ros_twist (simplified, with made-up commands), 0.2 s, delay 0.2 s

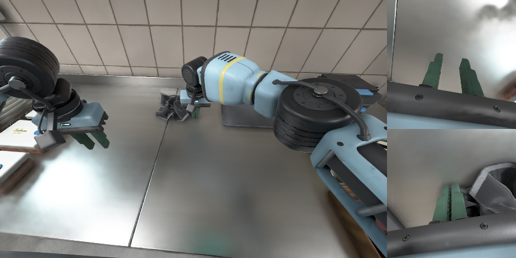R 667 20 15, 18 2 -98, -7 100 1, 3. L 425 272 109, 9 2 -100, -15 99 0, 29. Base. Head 3 46. Camera 203 4 406, 70 4 -72, 5 -100 0

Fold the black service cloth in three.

right_twist: {linear: {x: -0.016, y: -0.026, z: 0.086}, angular: {x: 0.00, y: 0.00, z: 0.00}}
right_gripper: {position: 0.005}
left_twist: {linear: {x: 0.000, y: 0.000, z: 0.000}, angular: {x: 0.00, y: 0.00, z: 0.00}}
left_gripper: {position: 0.029}
cmd_vel: {linear: {x: 0.000, y: 0.000}, angular: {z: 0.00}}
head: {pan: 0.00, tilt: 0.00}
